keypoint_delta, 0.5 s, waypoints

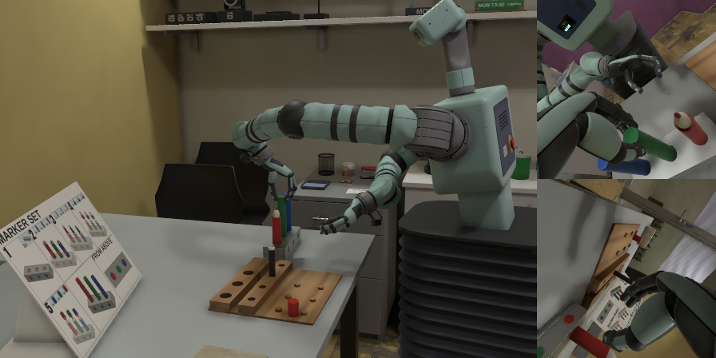R 140 514 1535, -92 34 19, -20 0 -98, 44, tips 13 11 104, 20 67 105, 6 68 105. L 26 451 1620, -1 100 -2, -99 -1 10, 18, tips 12 -21 105, 20 -52 106, 6 -53 105. Base. Camera 610, -1 24 97, 100 3 0

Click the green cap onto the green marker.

R500500500502500504500500495t500500500i500500500m500500500 L500512500515501498485501501t501491498i499505499m500503499 B500500500
